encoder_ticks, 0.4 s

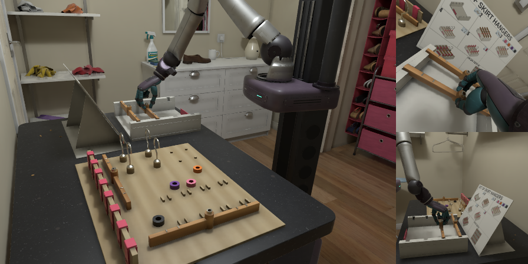R joints 36 50 -9 98 89 35 -127, 512 -282 835, 5 0 -100, 99 13 5, 16, tips 14 31 124, 24 60 125, 6 62 125, -10 36 64, -21 40 52. Torso joints 692. Base. Camera 649 987 1223, -27 -89 -37, -96 28 3
2461,2619,1944,3166,3059,2446,608,16,14,31,124,24,60,125,6,62,125,-10,36,64,-21,40,52,692,0,0,2048

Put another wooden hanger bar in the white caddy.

2461,2620,1944,3166,3059,2446,607,34,14,22,124,24,71,125,6,71,125,-10,38,64,-21,39,55,692,0,0,2048
